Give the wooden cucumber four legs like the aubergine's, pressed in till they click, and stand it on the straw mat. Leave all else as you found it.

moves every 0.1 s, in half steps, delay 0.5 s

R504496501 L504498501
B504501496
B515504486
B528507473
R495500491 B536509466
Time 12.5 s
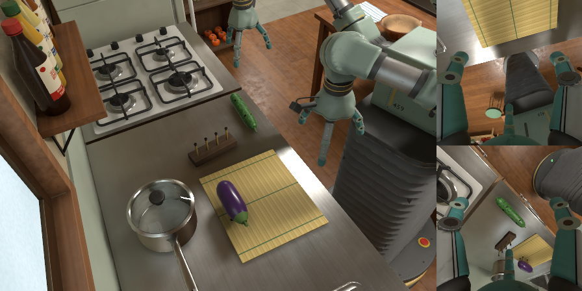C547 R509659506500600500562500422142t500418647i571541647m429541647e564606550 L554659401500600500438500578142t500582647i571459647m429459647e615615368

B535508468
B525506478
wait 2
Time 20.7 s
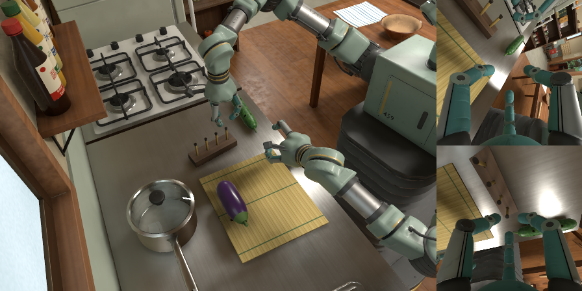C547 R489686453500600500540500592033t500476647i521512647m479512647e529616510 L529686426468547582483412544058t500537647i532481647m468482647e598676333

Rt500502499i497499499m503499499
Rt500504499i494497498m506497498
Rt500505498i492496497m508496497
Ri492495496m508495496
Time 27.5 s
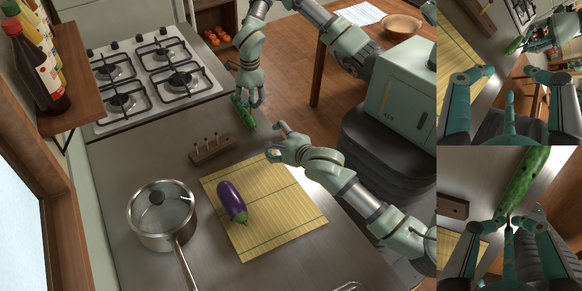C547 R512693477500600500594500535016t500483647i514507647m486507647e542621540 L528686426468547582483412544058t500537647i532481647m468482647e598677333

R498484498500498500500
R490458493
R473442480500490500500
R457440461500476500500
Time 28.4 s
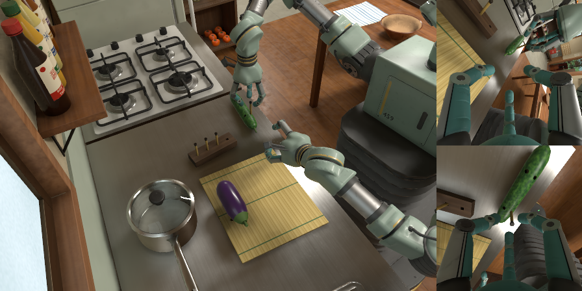C547 R508686475500600500592500540036t500474646i523513646m477513647e542616536 L529686427468547582483412544058t500537647i532481647m468482647e598677333

R447508436500452502500
R447508436500452500500
R447508436498452500500
R448508440498454500500
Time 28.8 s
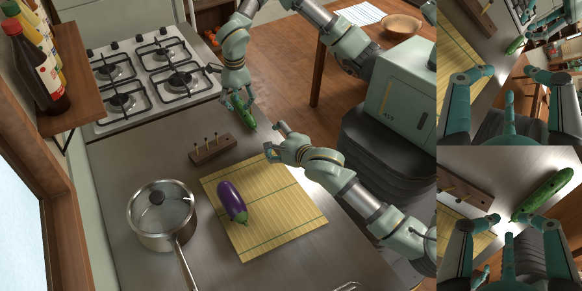C547 R498685465501600500578499562036t500474646i523513646m477513647e536613523 L528686426468547582483412544058t500537647i532481647m468482647e598677333

R456506447498460502500
R467504461500470502500
R484500479500482502500
hold
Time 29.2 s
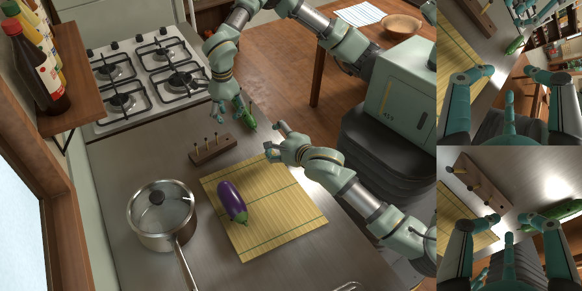C547 R489687454501600501559499581036t500474646i523513646m477513647e530615510 L528686426468547582483412544058t500537647i532481647m468482647e598676333

hold
hold
hold
hold
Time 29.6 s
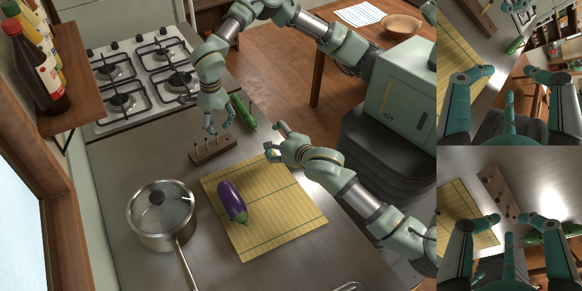C547 R482688447500600500542499591036t500474646i523513646m477513647e526617501 L528686426468547582483412544058t500537647i532481647m468482647e598676333

hold
R502518498t500508500i493497500m508496500
R502538496t500502500i498499500m503499499
R502554498t500505498i493497498m508496497
R502552498t500505500i496498500m505497500
R502536500t500504501m503498501
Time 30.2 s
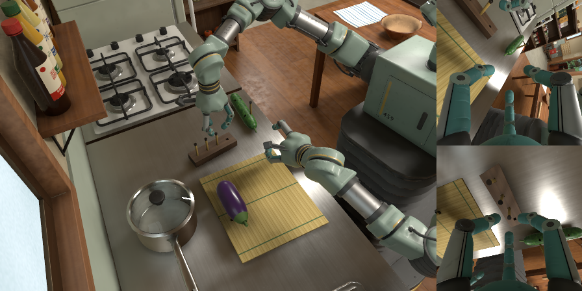C547 R482688447500600500541500591036t500474646i523513646m477513647e526617501 L528686426468547582483412544058t500537647i532481647m468482647e598676333

Rt500502501m502499501e488518497
Ri500500501m501500500
Rt500504498i495497498m505497498
Rt500503500i498498500m501499500
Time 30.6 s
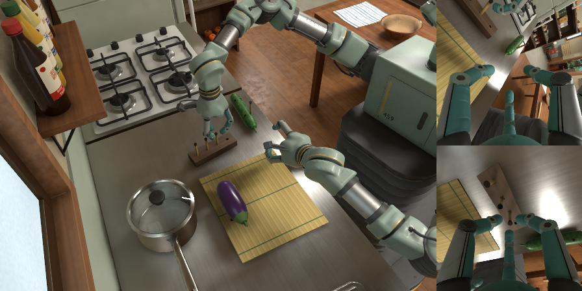C547 R482695446500600500541500591023t500480645i517510645m484509645e524620501 L528686426468547582483412544058t500537647i532481647m468482647e598676333

R504496498t500502499i497498498m503498498
Rt500503501i497498500m503498500
hold
Rt500503501
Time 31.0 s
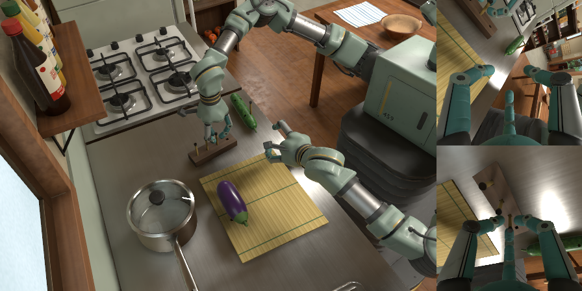C547 R482698446500600500541500591018t500482646i515509647m486508646e523622501 L529686426468547582483412544058t500537647i532481647m468482647e598676333

Rt500503500i497499500m503499500
Rt500503500i497499500m503499500
Ri497499500m503499500
Ri498498500m502498500
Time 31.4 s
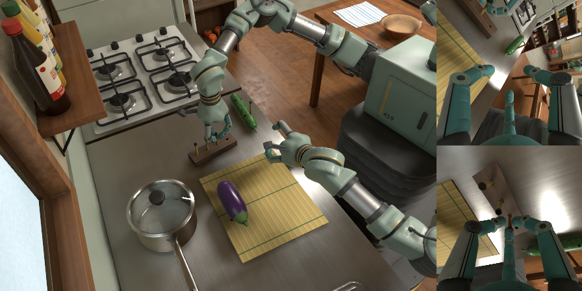C547 R482698446500600500541500591010t500486646i511506646m490506646e523622501 L528686426468547582483412544058t500537647i532481647m468482647e598676333

Rt500502500i498498500m502498500
Rt500503499
Rt500504499i497498500m503498499
Rt500505498m504497498
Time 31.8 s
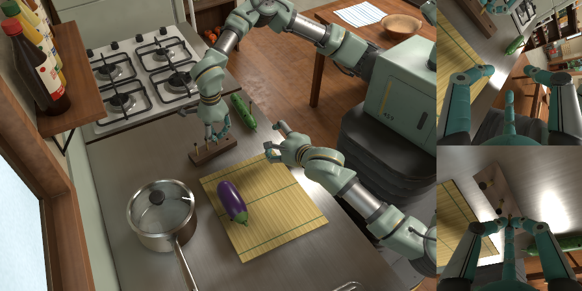C547 R482698446500600500541500591005t500489647i509506646m492505646e523622501 L528686426468547582483412544058t500537647i532481647m468482647e598676333

Ri496498499m505497497
Rt500505497i494497497
hold
R504496500
R504486500
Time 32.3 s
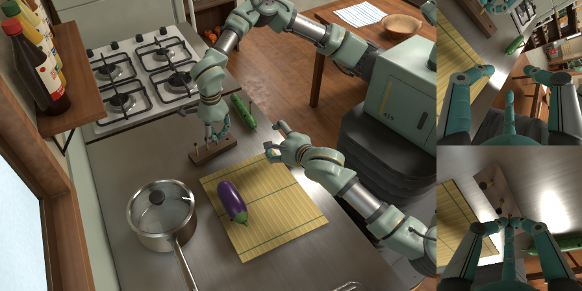C547 R482697446500600500541500591004t500490647i509505647m492504647e524622501 L529686426468547582483412544058t500537647i532481647m468482647e598676333

R504472500
R502446500500502500500
R506426502500504500500
R515420511500516500500e515480509
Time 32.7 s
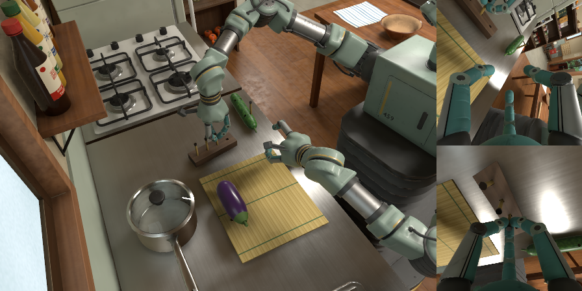C547 R482698446500600500541500591003t500490647i509505647m493504647e524622501 L528686426468547582483412544058t500537647i532481647m468482647e598676333

R526428522500530500500e516484525
R534448533500544500500e515490539
R537468539500550500500e517490541
R539482539500550500500e515492541
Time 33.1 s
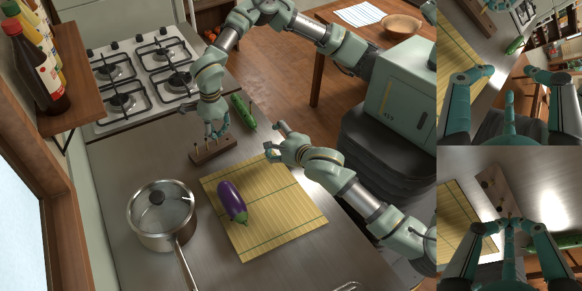C547 R482693446500600500542500591003t500490647i508505647m492504647e525619501 L528686426468547582483412544058t500537647i532481647m468482647e598676333

R539490537500550500500
R539492537502550500500
R539492537502550500500
R543492541500552500500
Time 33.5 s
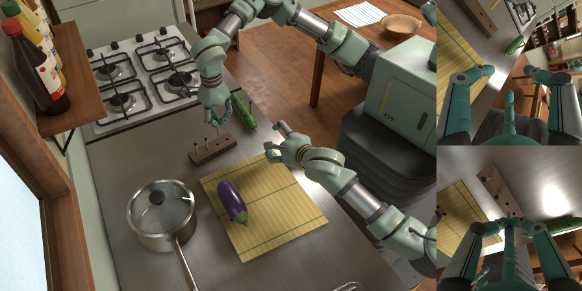C547 R485682450500600500556500583003t500490647i508505647m492504647e529616507 L529686426468547582483412544058t500537647i532481647m468482647e598676333

R547492548500550500500
R561494565500544500500
R570500578500536500500
R569514573
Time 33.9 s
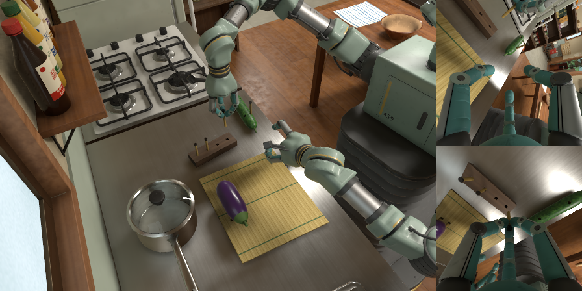C547 R491681456500600500577500564003t500490647i508505647m492504647e532614515 L528686426468547582483412544058t500537647i532481647m468482647e598676333

R554528558
R534528533
hold
R506504502
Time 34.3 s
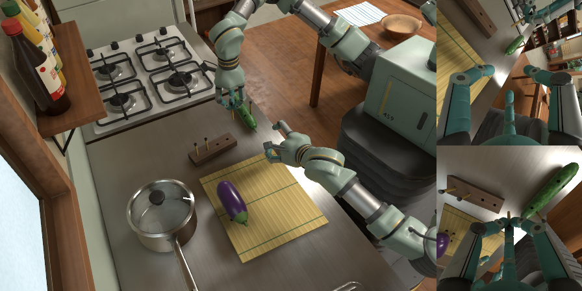C547 R499680465500600500591500541003t500490647i508505647m492504647e537614527 L528686426468547582483412544058t500537647i532481647m468482647e598676333

hold
hold
hold
hold
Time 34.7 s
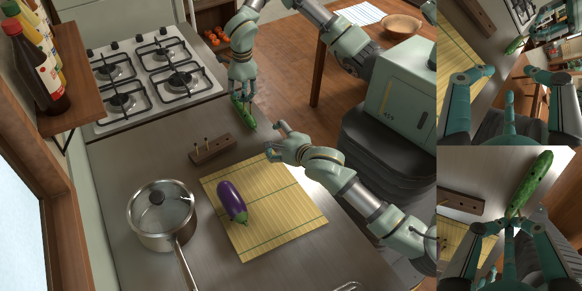C547 R507684474500600499594501534003t500490647i508505647m492504647e541618536 L529686427468547582483412544058t500537647i532481647m468482647e598677333

hold
hold
R502502504
R499508510
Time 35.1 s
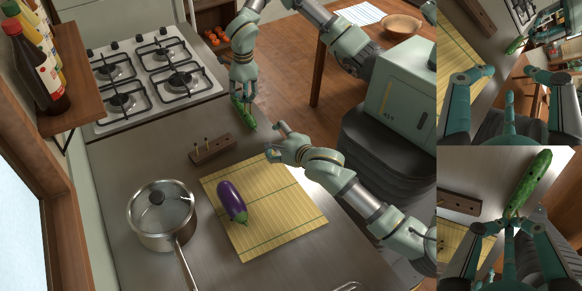C547 R507685474500600500594500534003t500490647i508505647m492504647e541618536 L529686426468547582483412544058t500537647i532481647m468482647e598677333

R499514510
R501516508
R504516502
R504516500
R502518498
R502518500
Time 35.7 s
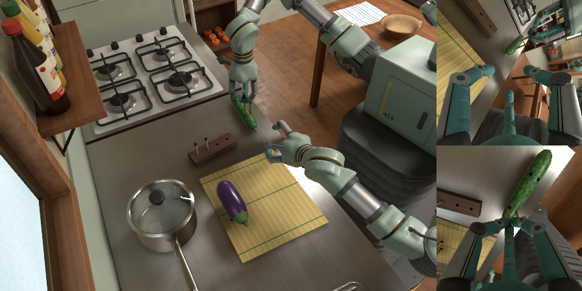C547 R506686475500600500594500534003t500490647i508505647m492504647e540619537 L529686426468547582483412544058t500537647i532481647m468482647e598677333

R504520500
R504518500
R504514500
R502508500500502500500
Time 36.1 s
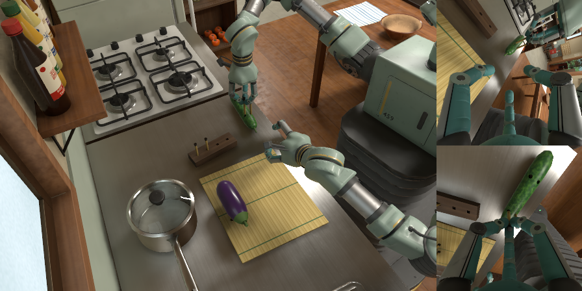C547 R506689476500600500594500534003t500490647i508505647m492504647e540620537 L528686426468547582483412544058t500537647i532481647m468482647e598677333

R502504500
hold
hold
hold
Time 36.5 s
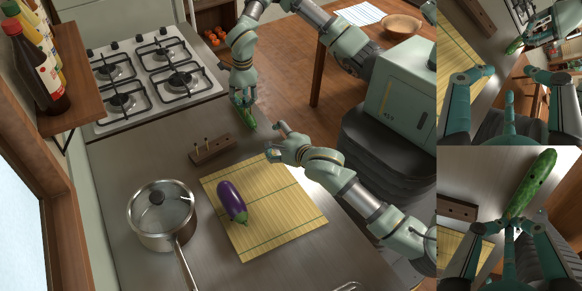C547 R506692476500600500594500535003t500490647i508505647m492504647e539622538 L528686426468547582483412544058t500537647i532481647m468482647e598677333

hold
Rt500499500i498499499m501499499
R504496498t500499500i499500500m501500500
Rt500499500i501501500m499501500
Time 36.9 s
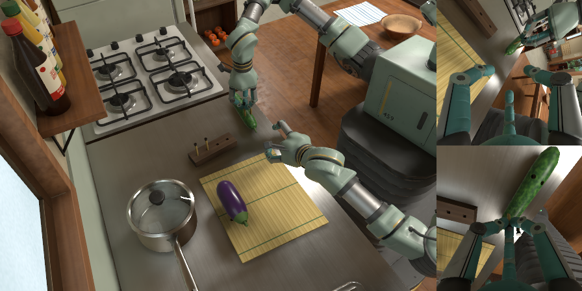C547 R506694476500600500594500534003t500490647i508505647m492504647e539622538 L529686426468547582483412544058t500537647i532481647m468482647e598677333

Rt500498500i503502500m498502500
Rt500497500i504502500m497502500
Rt500493500i507504500m493504500
Rt500487500i512507499m487507500
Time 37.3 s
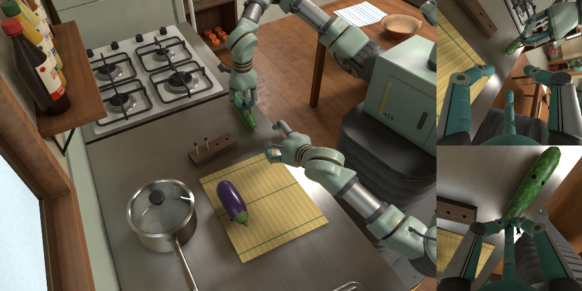C547 R506694476500600500594500534004t500489647i509505647m492504647e539622538 L528686426468547582483412544058t500537647i532481647m468482647e598677333

hold
hold
hold
hold
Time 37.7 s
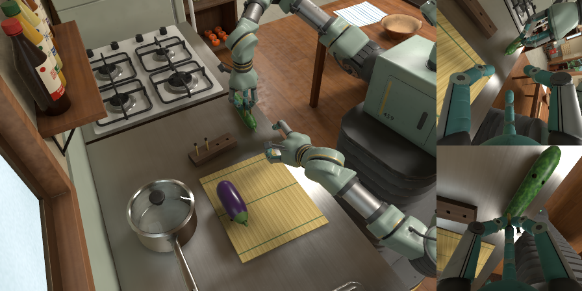C547 R506694476500600500594500534010t500487647i512507648m490506647e539622538 L528686426468547582483412544058t500537647i532481647m468482647e598677333

hold
R498482498500498500500
R488458493
R472442478500490500500
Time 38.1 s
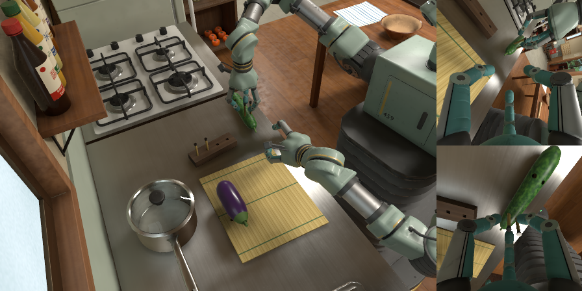C547 R506694476500600500594500534034t500475647i522513647m478512647e539622538 L528686426468547582483412544058t500537647i532481647m468482647e598677333

R455442458500476500500
R442460439500462500500
R437480429500454500500
R437498427500452500500e455498408
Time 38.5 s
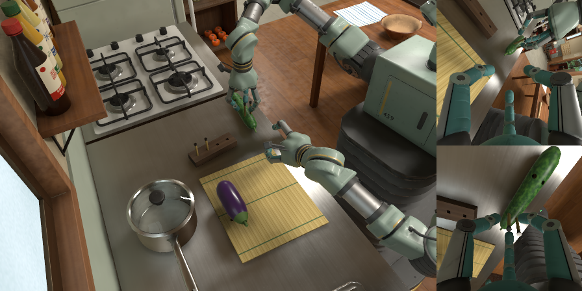C547 R506692475500600500594500534036t500474647i523513647m478513647e539621537 L528686426468547582483412544058t500537647i532481647m468482647e598677333

R439506427500450502500e455508408
R441508429500450502500e457512408
R441508429500450502500e459516407
R441506429500452502500
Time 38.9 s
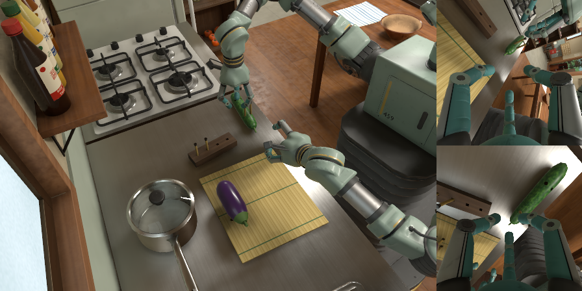C547 R497684467501600500587499549036t500474647i523513647m478513647e536615526 L529686426468547582483412544058t500537647i532481647m468482647e598677333

R441508427500452500500
R445508432498454500500
R450506440498458502500
R465504455498468502500e477530438
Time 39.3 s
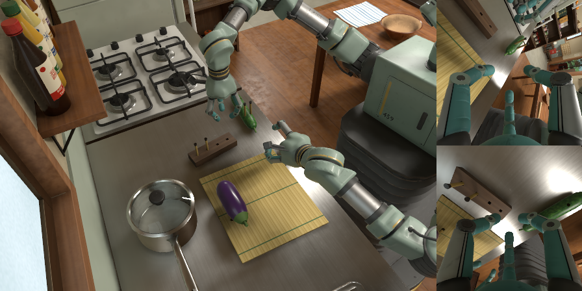C547 R487686456500600501570499572036t500474647i523513647m478513647e529616511 L528686426468547582483412544058t500537647i532481647m468482647e598676333

R480500476e485522463
Re489516481
hold
hold
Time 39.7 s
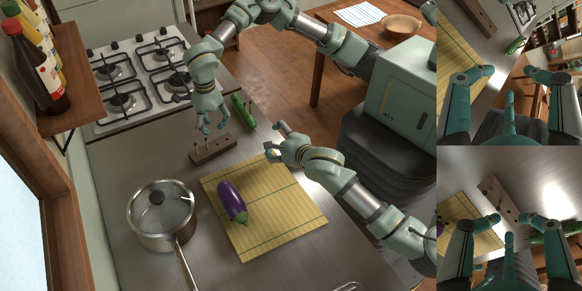C547 R477688444501600500549499587036t500474647i523513647m478513647e524620497 L528686426468547582483412544058t500537647i532481647m468482647e598676333

hold
hold
hold
R504518498t500506500i493496500m508496500
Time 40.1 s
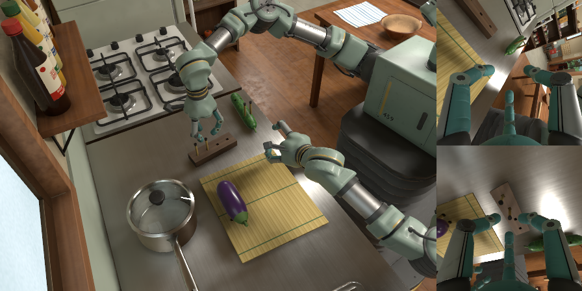C547 R474688441500600500542500591036t500474647i523513647m478513647e523622493 L528686426468547582483412544058t500537647i532481647m468482647e598676333

R504538498i491494500m509495500
R504552498t500506500i494496500m505497500
R504550498t500506500i495497500m504497500
R502534498t500504498i497498498m504498498
Rt500507497i492496496m509495496
R504502500t500502499i498499499m502499499
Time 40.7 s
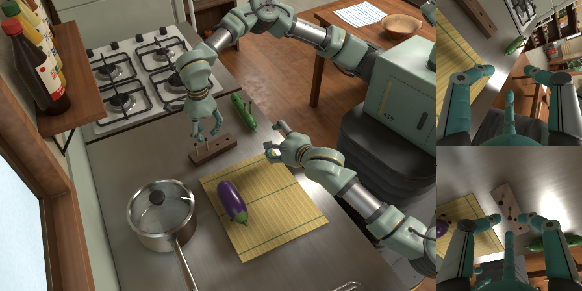C547 R474690441500600500542500591026t500478647i519511647m482510647e522623493 L529686426468547582483412544058t500537647i532481647m468482647e598676333

Rt500504499i496498498m504498498
R504496500t500505498i494496497m506497497
Rt500506497i492496496m507496496
Rt500503501i497499500m503498500
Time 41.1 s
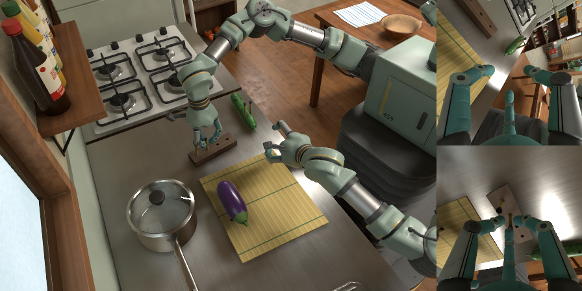C547 R474698441500600500542500591013t500485645i513507645m488507645e521626494 L528686426468547582483412544058t500537647i532481647m468482647e598676333

Ri497499500
hold
Rt500503501i498498500
Rm503498500
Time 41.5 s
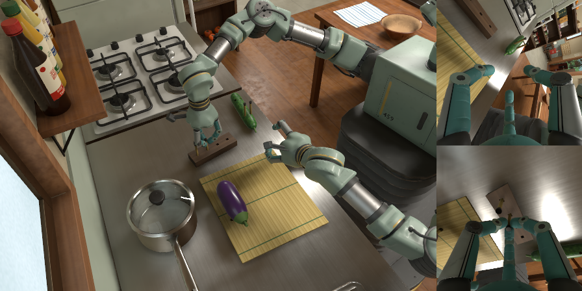C547 R474698441500600500542500591004t500489644i508505643m492505643e521626494 L529686426468547582483412544058t500537647i532481647m468482647e598676333

Ri498498500
Rt500503500
hold
hold
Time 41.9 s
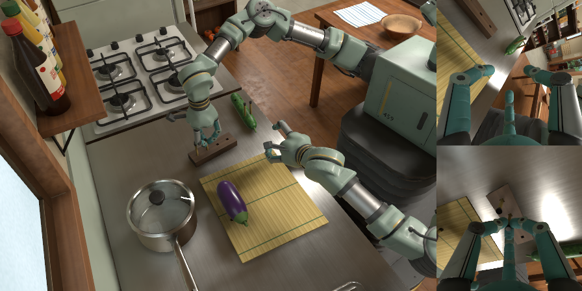C547 R474697441500600500542500591004t500489647i508505645m492505645e521626494 L529686426468547582483412544058t500537647i532481647m468482647e598676333

hold
R504488500
R504474500
R504448500
R508426505500502500500e511478491
R520418530500514500500e517470519
R534424559500526500500e524468554
R547448588500538500500e530468586
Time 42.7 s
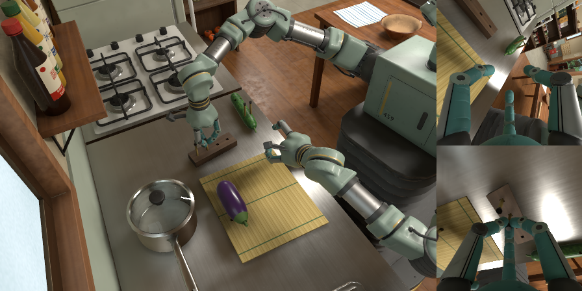C547 R474697441500600500542500591004t500490648i509505646m492505646e521625494 L528686426468547582483412544058t500537647i532481647m468482647e598676333

R554470602500546500500e532478603
R558486609502550500500e534490611
R558490611502550500500e536500611
R560492609502550500500
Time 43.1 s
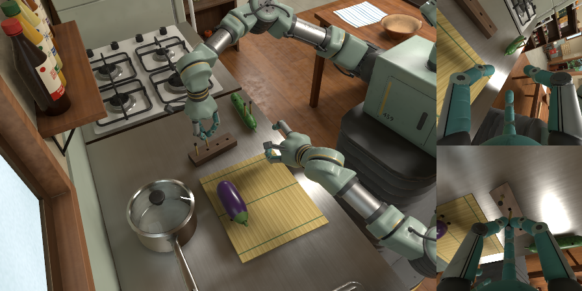C547 R475686443500600500545500589004t500490648i509505646m492505646e524620497 L528686426468547582483412544058t500537647i532481647m468482647e598676333

R560492609500550500500
R560492609500550498500
R560492611500550498500
R562494611500546498500e552536602
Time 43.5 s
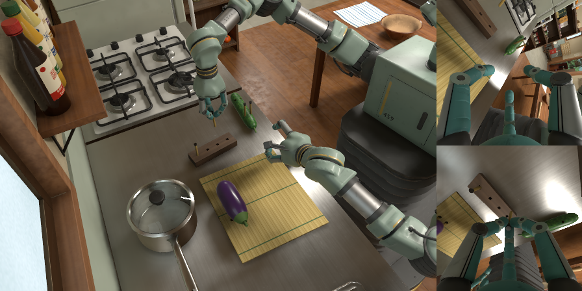C547 R483681460500600500566500575004t500490648i509505646m492505646e530617516 L529686427468547582483412544058t500537647i532481647m468482647e598676333

R564498609502540500500e555546600
R559514589502526500500
R547528564502514500500
R531528534
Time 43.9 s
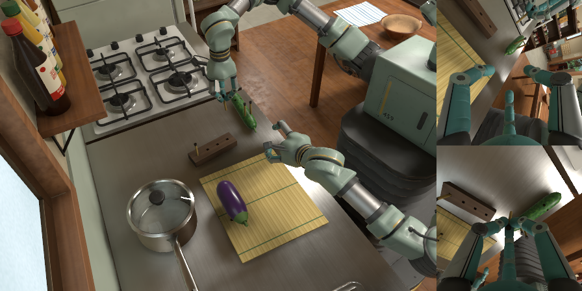C547 R492680478499600500584501554004t500490648i509505646m492505646e539619535 L529686426468547582483412544058t500537647i532481647m468482647e598677333

hold
hold
hold
hold
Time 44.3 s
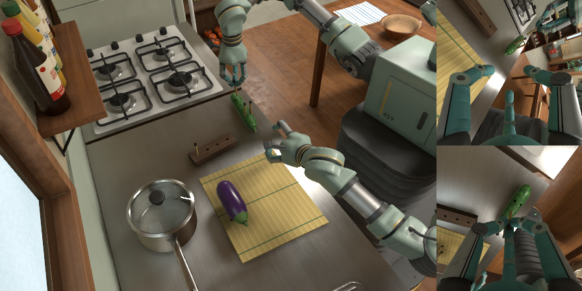C547 R502681495499600499594501535004t500490648i509505646m492505646e547628551 L529686427468547582483412544058t500537647i532481647m468482647e598677333

hold
hold
R498502502
R494508502
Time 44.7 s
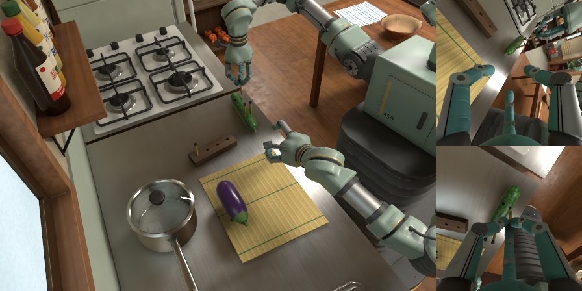C547 R504685497500600500594500534004t500490648i509505646m492505646e548630553 L528686426468547582483412544058t500537647i532481647m468482647e598677333

R494512502
R498514500
R502516500
R504516500
R504518500
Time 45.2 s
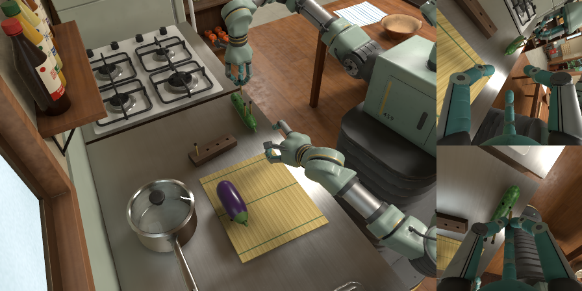C547 R504685498500600500594500534004t500490648i509505646m492505646e548631553 L529686426468547582483412544058t500537647i532481647m468482647e598677333

R504518500
R504520500
R504518500
R504514500
